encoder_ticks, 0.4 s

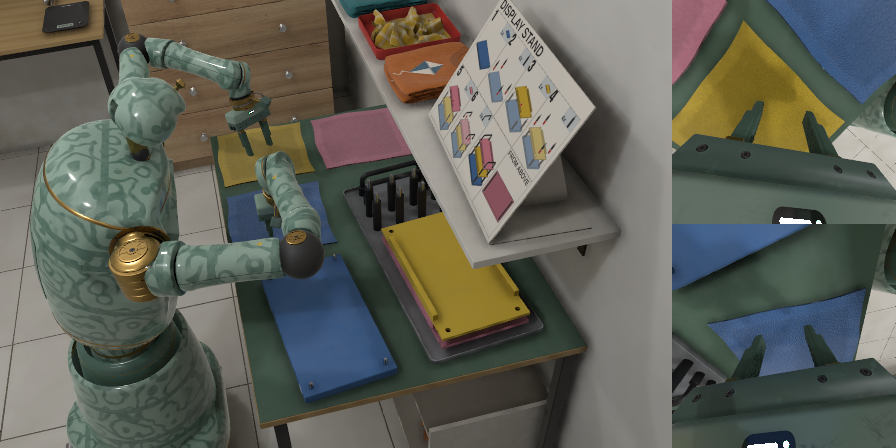R joints 116 19 -93 116 -115 91 -19, 447 8 62, 0 17 -99, -100 2 0, 55. L joints 35 101 -17 131 125 -77 -4, 437 346 75, 15 -26 -95, -88 -48 -1, 56. Torso joints 124. Base. Camera 364 -1288 1237, 12 73 -67, 97 -22 -7
3365,2267,985,3367,740,3087,1827,55,2445,3192,1857,3536,3471,1167,2002,56,124,0,0,2048

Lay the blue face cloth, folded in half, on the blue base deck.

3366,2266,985,3367,740,3088,1828,55,2652,3072,1664,3538,3470,1114,2030,56,124,0,0,2048
